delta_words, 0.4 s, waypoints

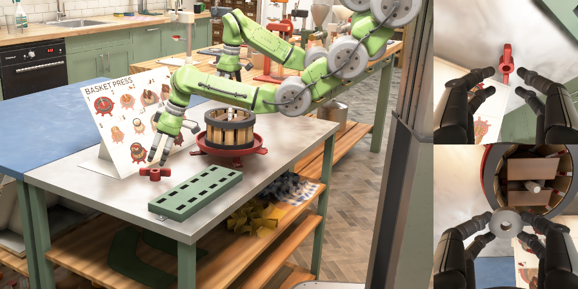R 41 440 1656, -10 99 6, -53 -1 -84, 41, tips 19 -28 146, 18 29 146, -18 27 146, -18 -26 146. L -165 554 1346, -34 94 0, -1 0 -100, 34, tips 19 25 146, 18 -25 146, -18 -25 147, -18 25 147. Base. Camera 630, 1 36 93, 100 -2 0

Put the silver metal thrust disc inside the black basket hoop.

R right 18 down 1 near 71 tipright 1 close 14t499523492i500468487m500468487r500530487 L left 5 down 5 near 1 cw 1 close 1t500500500i500500500m500500500r500500500 B500500500
